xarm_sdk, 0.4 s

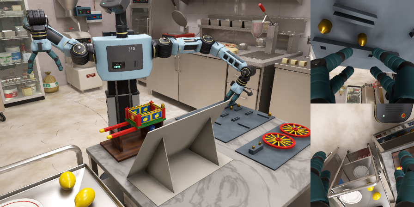R 263 -393 365, 0 0 -100, 0 100 0, 112, tips 19 -66 131, 19 66 131, -19 66 131, -19 -66 131. L 211 611 58, -34 -26 -91, 60 -80 1, 29, tips 19 23 131, 19 -23 131, -19 -22 131, -19 22 131. Base. Camera 1523 -227 645, -90 25 -37, 28 96 -2
right.set_servo_cartesian([263.1, -393.3, 365.2, 179.9, -0.1, -179.9])
right.set_gripper_position(850)
right.move_thumb(18.6, -65.9, 131.2)
right.move_index(18.6, 65.7, 131.2)
right.move_middle(-18.6, 65.7, 131.2)
right.move_ring(-18.6, -65.7, 131.2)
left.set_servo_cartesian([210.8, 611.0, 58.4, 179.6, 25.1, 36.9])
left.set_gripper_position(223)
left.move_thumb(18.6, 22.9, 131.2)
left.move_index(18.6, -22.5, 131.2)
left.move_middle(-18.6, -22.4, 131.5)
left.move_ring(-18.6, 22.1, 131.0)
base.move(0.0, 0.0, 0.0)

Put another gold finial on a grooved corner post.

right.set_servo_cartesian([262.8, -393.4, 365.1, 179.8, -0.1, -179.9])
left.set_servo_cartesian([211.2, 611.9, 47.5, 179.9, 25.0, 37.0])
left.set_gripper_position(220)
left.move_thumb(18.6, 22.8, 131.1)
left.move_index(18.6, -22.3, 131.2)
left.move_middle(-18.6, -22.1, 131.0)
left.move_ring(-18.6, 22.4, 131.1)
base.move(0.0, 0.1, 0.0)
